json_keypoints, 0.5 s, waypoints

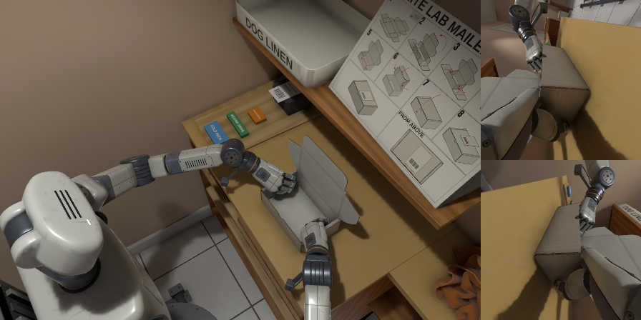R 605 -131 824, 67 -1 -74, 18 97 14, 5, tips 13 37 123, 22 56 124, 5 59 125, -12 61 122, -27 63 110. L 637 74 823, 64 -17 -75, 11 99 -13, 5, tips 15 -33 124, 20 -52 125, 5 -54 125, -12 -56 121, -27 -58 109. Base. Camera 189 -404 1894, 30 50 -81, 79 -60 -8
{"right": {"points": [525.0, -129.0, 913.2, 602.9, -143.0, 822.1, 607.4, -118.4, 825.6], "thumb": [13.4, 37.1, 123.2], "index": [21.5, 56.0, 123.9], "middle": [4.6, 58.7, 124.5], "ring": [-12.3, 61.1, 121.9], "little": [-27.2, 63.1, 109.5]}, "left": {"points": [559.7, 94.0, 913.0, 638.2, 86.0, 821.7, 635.5, 61.1, 825.1], "thumb": [15.2, -32.7, 124.1], "index": [20.4, -51.8, 124.9], "middle": [4.5, -54.0, 124.9], "ring": [-12.3, -55.7, 121.5], "little": [-27.2, -57.8, 109.3]}, "base": [0.0, 0.0, 0.000]}

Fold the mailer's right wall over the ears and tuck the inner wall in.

{"right": {"points": [539.1, -128.3, 909.8, 618.9, -140.0, 820.4, 622.6, -120.1, 823.3], "thumb": [15.3, 47.5, 119.8], "index": [20.7, 51.9, 122.4], "middle": [3.8, 55.5, 123.4], "ring": [-12.6, 59.7, 121.1], "little": [-27.3, 61.0, 109.2]}, "left": {"points": [570.9, 100.5, 908.1, 649.9, 89.3, 818.0, 647.9, 69.6, 820.8], "thumb": [16.7, -45.5, 120.4], "index": [20.5, -45.1, 122.7], "middle": [4.8, -50.4, 123.3], "ring": [-11.9, -52.6, 120.6], "little": [-27.1, -55.8, 108.4]}, "base": [-0.1, -0.6, 0.000]}
